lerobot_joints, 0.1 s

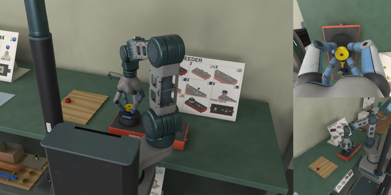R joints 38 -79 -5 124 0 61 89, 400 85 131, 0 0 -100, 68 -73 0, 50, tips 0 -35 158, 35 0 157, 0 34 157, -34 0 158. Torso joints 575. Base. Camera -602 -228 816, 83 19 -52, 25 -97 5
{"j1.pos": 37.7, "j2.pos": -79.4, "j3.pos": -5.2, "j4.pos": 124.4, "j5.pos": 0.0, "j6.pos": 60.6, "j7.pos": 88.6, "grip.pos": 31, "thumb_x.pos": 0.0, "thumb_y.pos": -34.8, "thumb_z.pos": 157.6, "index_x.pos": 34.6, "index_y.pos": 0.0, "index_z.pos": 157.1, "middle_x.pos": 0.0, "middle_y.pos": 34.1, "middle_z.pos": 157.0, "ring_x.pos": -34.4, "ring_y.pos": 0.0, "ring_z.pos": 157.8, "t1.pos": 575.2, "forward.pos": 0.0, "left.pos": 0.0, "turn_left.pos": 0.0}

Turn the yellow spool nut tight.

{"j1.pos": 38.2, "j2.pos": -79.9, "j3.pos": -4.9, "j4.pos": 124.1, "j5.pos": -0.1, "j6.pos": 60.6, "j7.pos": 61.2, "grip.pos": 31, "thumb_x.pos": 0.0, "thumb_y.pos": -34.7, "thumb_z.pos": 157.6, "index_x.pos": 34.7, "index_y.pos": 0.0, "index_z.pos": 157.0, "middle_x.pos": 0.0, "middle_y.pos": 34.2, "middle_z.pos": 157.0, "ring_x.pos": -34.2, "ring_y.pos": 0.0, "ring_z.pos": 157.9, "t1.pos": 575.2, "forward.pos": 0.0, "left.pos": 0.0, "turn_left.pos": 0.0}
